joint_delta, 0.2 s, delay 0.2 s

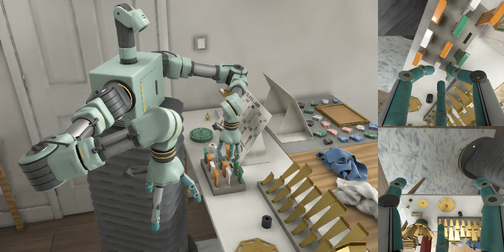R joints 119 85 -101 119 -127 131 77, 336 -453 371, 0 0 -100, 0 100 0, 142, tips 0 -82 147, 71 41 147, -71 41 147. L joints 76 30 -95 118 -138 103 145, 401 99 162, 0 1 -100, 2 100 1, 31, tips 0 23 146, 21 -12 147, -20 -11 146. Torso joints 432. Base. Camera 603 -1059 969, -27 83 -49, 95 30 -3

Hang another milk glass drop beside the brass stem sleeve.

R500500500501501500501500 L498471503473499499503499t500499500i500500500m501500500 B500500500
